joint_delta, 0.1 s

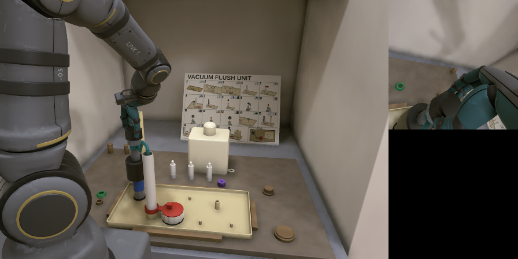R joints 52 3 40 123 46 43 -86, 436 18 239, -1 2 -100, 73 68 1, 39, tips 13 12 104, 18 62 105, 3 64 105. Torso joints 574. Base. Camera -222 -237 541, 91 12 -40, 13 -99 0

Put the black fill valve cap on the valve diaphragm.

R498514500506501484490484t503542484i499473490m501483495 B500500500
